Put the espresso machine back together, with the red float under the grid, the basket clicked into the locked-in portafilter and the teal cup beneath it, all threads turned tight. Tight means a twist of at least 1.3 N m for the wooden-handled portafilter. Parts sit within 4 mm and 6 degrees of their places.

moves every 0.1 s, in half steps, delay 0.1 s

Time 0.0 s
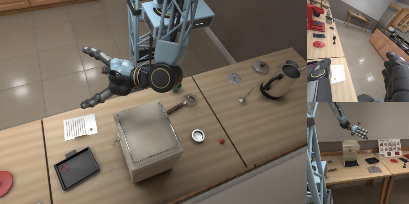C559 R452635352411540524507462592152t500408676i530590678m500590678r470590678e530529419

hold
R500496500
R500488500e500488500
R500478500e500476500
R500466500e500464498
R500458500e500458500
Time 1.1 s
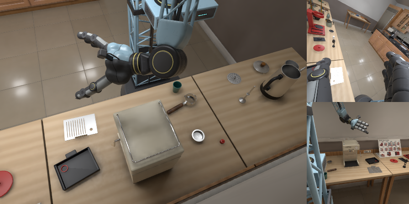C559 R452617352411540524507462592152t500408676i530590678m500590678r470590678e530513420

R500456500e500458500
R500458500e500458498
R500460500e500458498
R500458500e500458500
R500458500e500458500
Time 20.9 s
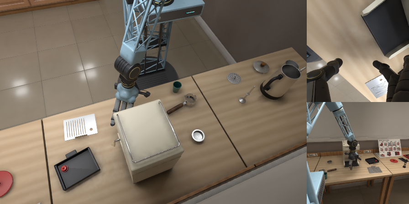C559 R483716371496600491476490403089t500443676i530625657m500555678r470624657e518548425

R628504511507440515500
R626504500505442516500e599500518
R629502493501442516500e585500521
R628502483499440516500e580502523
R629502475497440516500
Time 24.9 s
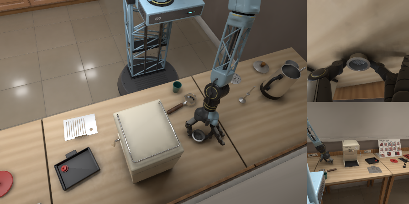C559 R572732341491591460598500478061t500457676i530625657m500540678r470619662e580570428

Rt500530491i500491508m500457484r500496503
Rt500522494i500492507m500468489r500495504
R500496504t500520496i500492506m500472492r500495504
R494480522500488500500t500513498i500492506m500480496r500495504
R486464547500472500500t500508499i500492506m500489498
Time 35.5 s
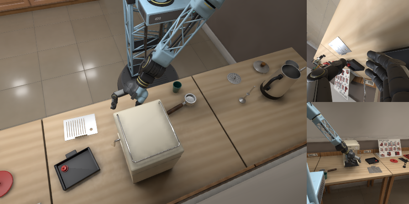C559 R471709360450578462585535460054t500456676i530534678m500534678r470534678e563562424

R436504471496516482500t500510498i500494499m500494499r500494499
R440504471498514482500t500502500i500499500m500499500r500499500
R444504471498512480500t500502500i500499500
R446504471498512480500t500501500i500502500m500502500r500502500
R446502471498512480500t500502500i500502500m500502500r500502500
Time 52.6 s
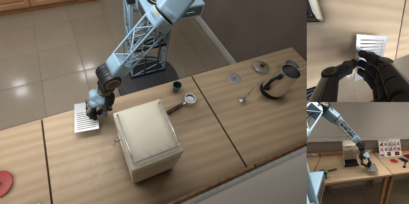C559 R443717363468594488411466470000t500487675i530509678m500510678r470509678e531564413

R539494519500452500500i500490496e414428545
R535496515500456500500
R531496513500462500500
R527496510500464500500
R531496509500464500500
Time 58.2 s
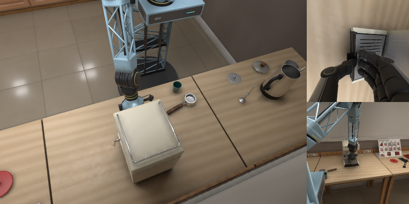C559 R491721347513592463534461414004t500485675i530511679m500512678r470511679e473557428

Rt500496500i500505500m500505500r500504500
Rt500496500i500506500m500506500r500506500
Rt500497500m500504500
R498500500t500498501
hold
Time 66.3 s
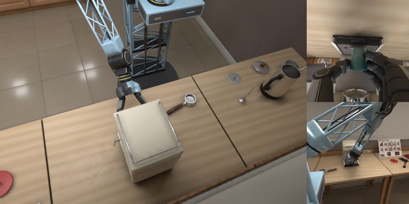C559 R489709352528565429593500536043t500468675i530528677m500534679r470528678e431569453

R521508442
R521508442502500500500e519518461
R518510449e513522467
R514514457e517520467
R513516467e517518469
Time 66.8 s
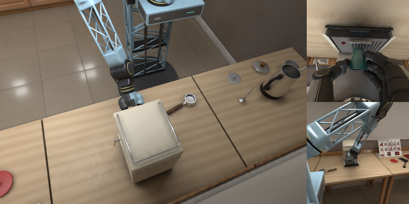C559 R494711338528566430593499536043t500468675i530528677m500534679r470528678e435573444

R512520475e512520473
R505522486e506520480
R502520494t500505499i500499500m500493498e501516488
R500510498t500502500m500498500r500499500e499508494
Rt500499500i500501500m500501500r500501500e500502498
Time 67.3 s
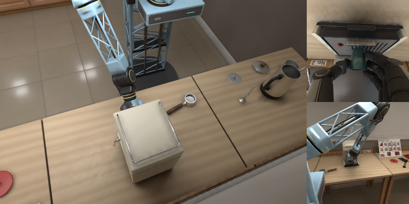C559 R496716333528565430593499536043t500467676i530528678m500534679r470528678e438578438

hold
Rt500499500i500502500m500501500r500502500
Rt500499500i500502500m500501500
Rt500497500i500504500m500503500r500503500
Rt500497500i500503500
Ri500503500m500501500r500503500
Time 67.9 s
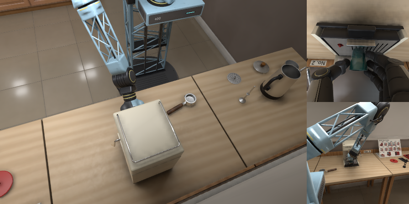C559 R495716333528565430593499536049t500464676i530531678m500537679r470531678e438578438

Rt500499500i500503500m500499499r500503500
Rt500499500i500503500r500503500
R500498502t500495500i500506500m500502499r500506500
R500496504t500492500i500509500m500506500r500509500
Rt500491500i500509500m500508500r500509500
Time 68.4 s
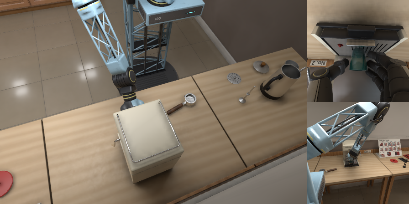C559 R495716334528566430593499536056t500460676i530538678m500539678r470538678e438578438

hold
Rm500503500
hold
R498498504
R490490523
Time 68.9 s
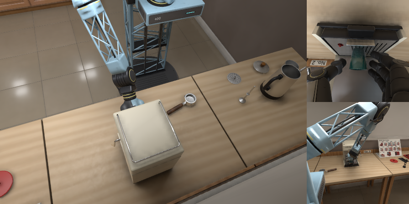C559 R495716334528565430593499536067t500454676i530544678m500544678r470544678e438578438

R480480547
R475474562
R476474566502496500500t500502500i500499500m500498500r500498500
R488480569508482503500t500505500i500495500m500495500r500495500
R506486569514466505500t500509500i500492500m500492500r500491500
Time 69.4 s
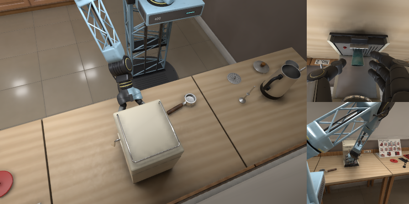C559 R491711347529566431593499538066t500454676i530544678m500543678r470544678e433571448

R529500563519452512500t500511500i500489500m500490500r500489500
R546510554523444516500t500502500i500499500m500499500r500499500
R558514547523440518500t500505499i500498500m500497500r500498500
R564514546520438520500t500502500i500498500m500498500r500498500e506516474
R567514542518438524500t500504500i500495500m500495500r500495500e532504452
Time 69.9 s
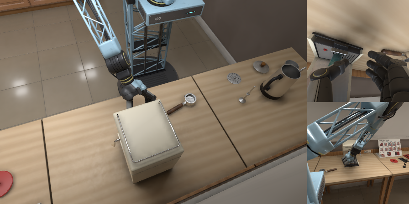C559 R501712363544581461567500574050t500463676i530536678m500536678r470536678e427572456

R575512538516438525500t500501500i500500501m500499500r500499500e549496440
R573512536512438527500t500504500i500499500m500498500r500498500
R573510534510438529500t500501500i500499500
R576508532508440529500t500502500
R578506529503440530500t500500501i500498500
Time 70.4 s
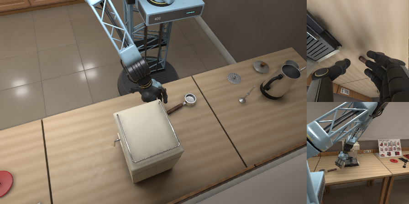C559 R519715374535593494517500598043t500466676i530533678m500532678r470532678e439570442

R574506526500440530500t500500501
R574504522496440530500t500499500
R573504518494440528500
R567506514492444527500
R553514510490454521500
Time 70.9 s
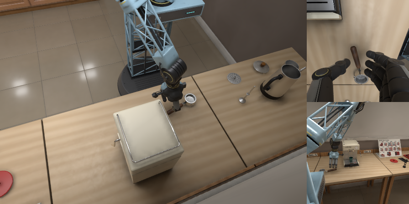C559 R538717380510599504464500593043t500466676i530532678m500532678r470532678e467564426

R536520507493466515500
R516514503495482508500t500501500
hold
hold
hold
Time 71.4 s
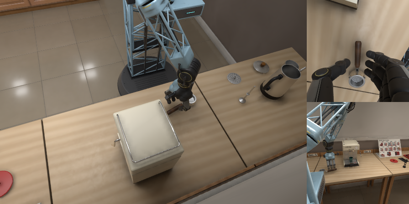C559 R544720380500600500445500584043t500466676i530532678m500532678r470532678e482562420

R500518500t500502500i500498500m500498500r500498500
R500536500500498500500t500503500i500499500m500499500
R500542500t500509498i500496499m500496499r500495499
R498536500t500501500i500499500m500499500r500499500
R498532500
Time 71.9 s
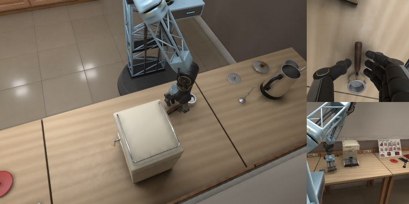C559 R544728380500600500445500583035t500472675i530529678m500529678r470528678e484567416

R500530500t500500501i500500501m500500501r500499501
R502522500t500504500i500496500m500496500r500496500
R500512500i500495500m500495500r500495500
Rt500505500i500495500m500495500r500494500
Rt500504500i500495500m500495500r500495500
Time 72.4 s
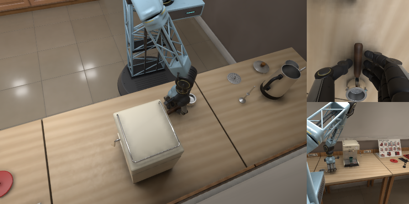C559 R544733380500600500445500583030t500473676i530526678m500526678r470525678e485570413

R500502500t500504500i500495500m500495500r500495500
Rt500504500i500495500m500495500r500495500
Rt500504500i500495500m500495500r500499500
Rt500499500i500495500m500495500
Rt500506498i500497499m500497499r500496499
Rt500517493i500492497m500492497r500489496
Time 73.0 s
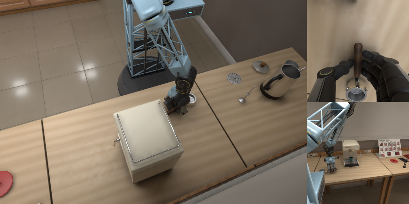C559 R544733380500600500445500583020t500477676i530520678m500520679r470521679e485570413

R500500500t500528487i500487494m500487494r500484494
R500492500t500530486i500486494m500485494r500484494e490500503
R500482500i500485494m500485494r500484494
R498470498500506500500t500529486
R496458498500514500500r500483494
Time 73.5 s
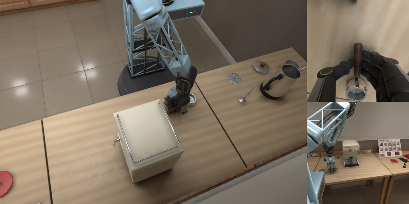C559 R544731380500600500445500583017t500479675i530518677m500519678r470519678e484570414

R493432493500528500500
R489410491500542500500
R483390487500554498500
R479380482502562498500
R476372480502564498500e486428573
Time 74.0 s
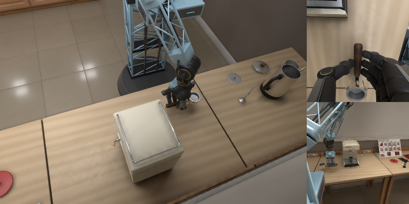C559 R542713378500600499472501596017t500479675i530518677m500519678r470519678e483555425

R476372480502564500500e492430574
R474374478502564500500
R472374474500566498500
R468378473500566498500
R464382471500566500500
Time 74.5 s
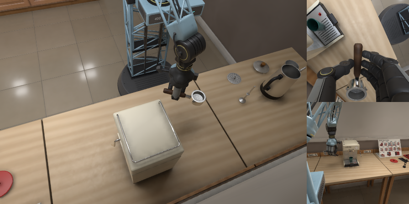C559 R534676372500600500536500593017t500479675i530518677m500519678r470519678e484533448

R460392469502566500500
R457402466502566498500
R451416464500566500500
R445430461500566500500
R441448457500566500500
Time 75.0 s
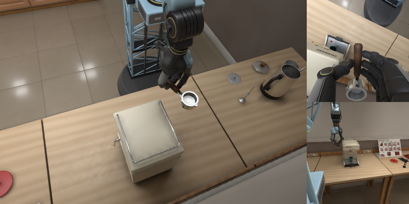C559 R522651364500600500583500556017t500479675i530518677m500519678r470519678e489525459

R436468454500566500500
R432492452500566500500
R432514454498564500500e484520473
R439534461498554500500
R452544472498540502500
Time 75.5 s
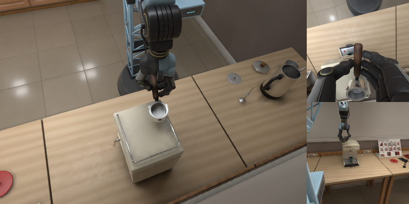C559 R507647354501600501600499505017t500479675i530518677m500519678r470519678e487528455

R475542486498522502500
R494534496498508502500
R500528502
R500528502498500500500t500522491i500489497m500489496r500487495
R500518500t500508498i500496499m500496499r500495499
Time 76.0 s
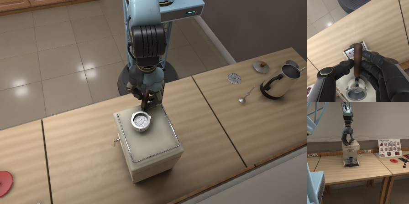C559 R500657350501600501599499485017t500479675i530518677m500519678r470519678e485532449

Rt500499500i500500499m500501500r500501501
hold
Rt500500499i500500499r500502500
Rt500500499i500501500m500501500
Rt500498500i500503500m500503500r500505500
Ri500503500m500504500
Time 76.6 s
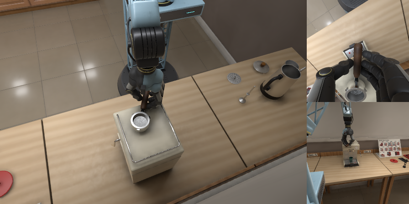C559 R500659350501600499599499484021t500476675i530521677m500520678r470520678e485533449

Rt500498500r500505501
Ri500501500m500504501r500505502
Ri500501500m500505501r500506502
R502500500t500495501i500505501m500510501r500513502
R502498500t500494501i500507501m500512501r500516502
Rr500515500
Rm500502500r500510500
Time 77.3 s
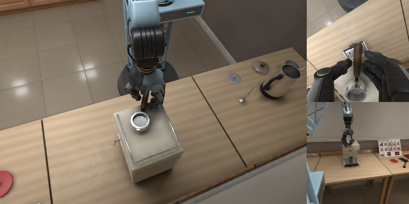C559 R500659350501600500599499484038t500470676i530528678m500532678r470532679e485533449

Rt500498500m500498500
Rr500501500
R500500502502500498500r500499500
R498500504505500486500r500497500
R493500507506500472500r500494500
R489500515503500460500r500494500e439516513
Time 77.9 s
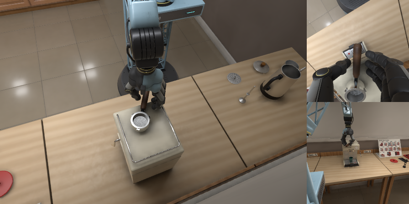C559 R500659350507600502599493485040t500468676i530530678m500531678r470536678e480534449

R492500521500500452500e440512521
R496500522495498445500e440512521
R493504517493500445500r500499500e432520518
R489506511493500445500r500499500e413538513
R492506505493500445500e395558509
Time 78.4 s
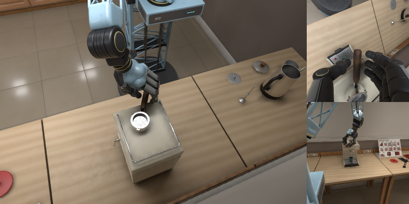C559 R499659355544590500589456486040t500468676i530530678m500531678r470531678e468537453

R492506501493500443500e385574508
R492506501493500443500
R492506501491500443500
R492508501491500445500
R494510501493500445500
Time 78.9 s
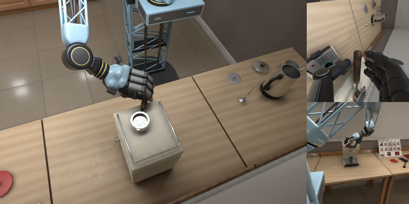C559 R498660355583555494554416492040t500468676i530530678m500531678r470531678e435561456

R496510500492500447500
R496508500494500455500
R498506502495500465500
R500502502498502480500
hold
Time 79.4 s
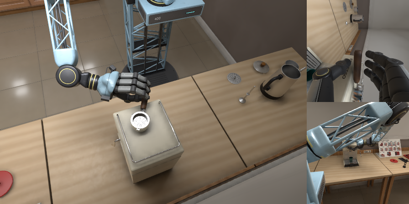C559 R497661355597522492521402497040t500467676i530530678m500531678r470531678e420582456

hold
hold
R504502500500498498500t500502500i500498500m500498500r500498500
R508504501500496498500t500505500i500494500m500495500r500495500
Rt500505500m500495500r500495500
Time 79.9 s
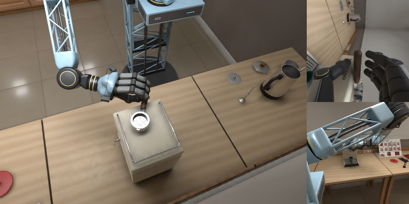C559 R498661356598517492517402498039t500468676i530529678m500530678r470530678e419585456

Rt500505500i500494500m500495500r500495500
Rt500505500i500494500m500495500r500495500
Rt500505500i500494500m500495500r500495500
Rt500505500i500494500m500495500r500495500
Rt500505500i500499500m500495500r500495500
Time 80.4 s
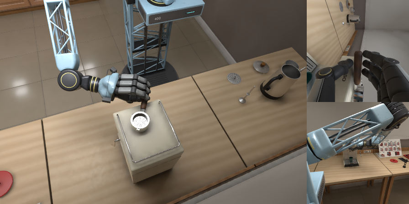C559 R498661355598517493517402498023t500476676i530521679m500522678r470522678e419586456

Rt500502500i500500499m500495500r500495500
Rt500505498i500495498m500497499r500497499
Rt500517493i500488496m500492497r500492497
Rt500527487i500483494m500486494r500486494
Rt500530485i500482493m500484493r500484493
Rm500484494
Ri500482493
hold
R502498500
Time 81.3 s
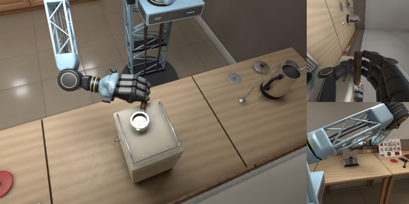C559 R498661356598517493517402498017t500479675i530519678m500519678r470519678e419586456

R502490500
R500480504
R495474516
R489476533
R479478560
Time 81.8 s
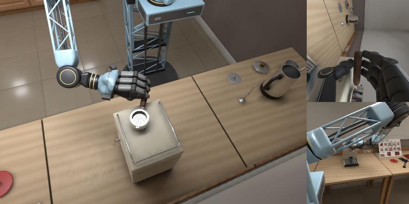C559 R498658358598517493517402497017t500479675i530519678m500519678r470518677e419583457

R473482584498502500500
R467492604496504500500e479460587
R465508609
R472544596496504500500
R482580575496504500500
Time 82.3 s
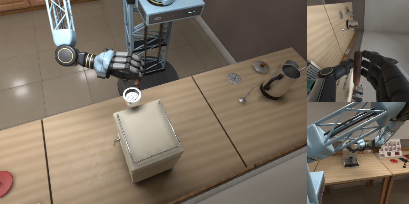C559 R490657381598517490517402498017t500479675i530519678m500519678r470518677e415574476

R497606542496504500500
R507616515
R514614497498502502500e479580464
R515604489
R513578487498502504500
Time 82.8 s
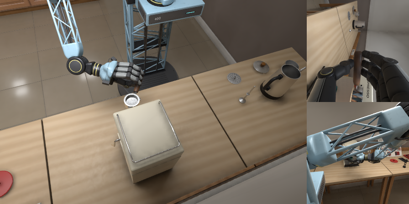C559 R491685388598516486516401499017t500479675i530519678m500519678r470518677e406590478

R511554485
R507526491
hold
hold
hold
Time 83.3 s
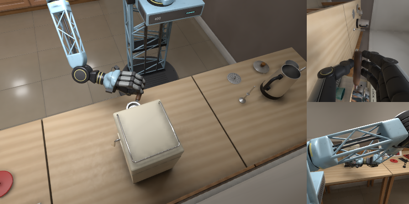C559 R493696386597518485518402499017t500479675i530519678m500519678r470518677e405600473

hold
hold
R512498481498506500500
R525496460498510500500
R535496447500512500500
R537494445500514500500
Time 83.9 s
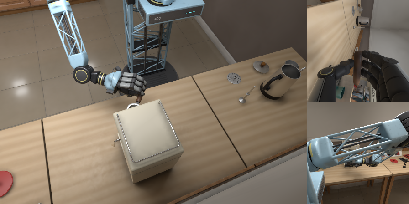C559 R495695381597517482518402499017t500479675i530519678m500519678r470518677e405602472

R537496447500514500500
R537496447500514500500e508510477
R535496447500514502500e508510479
R532494452500514502500e505510484
R523488468
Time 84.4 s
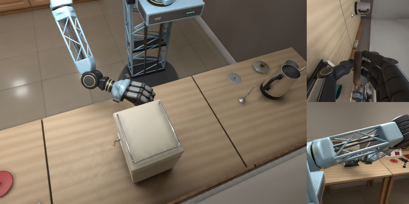C559 R504695366594518471517402495017t500479675i530519678m500519678r470518677e407605465

R511484483498506500500
R505480492
R500480500
R500480500
R500482500
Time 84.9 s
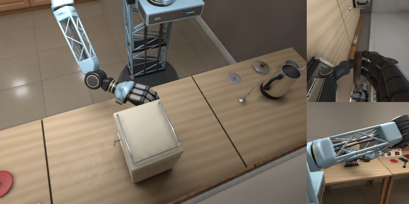C559 R507691362592518466517402494017t500479675i530519678m500519678r470518677e408604465

R500482500
R500486500
R500490500r500487496
hold
hold
